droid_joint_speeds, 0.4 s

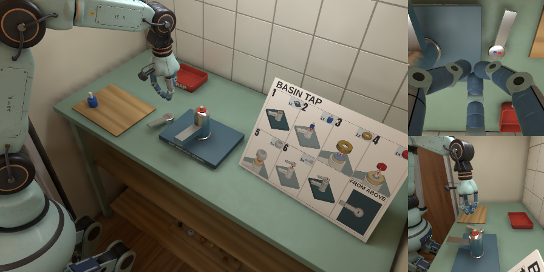R joints 18 7 92 3 69 -79, 439 -134 173, 1 -1 -100, 49 87 -1, 3, tips 0 -15 147, 7 2 148, -6 3 148. Torso joints 143. Base. Camera -186 -751 823, 58 43 -69, 60 -80 0

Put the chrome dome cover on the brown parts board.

[0.21, 0.19, -0.38, 0.04, 0.20, -0.20, 0.51, 0.000, -0.076, 0.000, 0.083, 0.048, 0.000, -0.085, 0.049, 0.000, 0.000, 0.000, 0.000, 0.000]
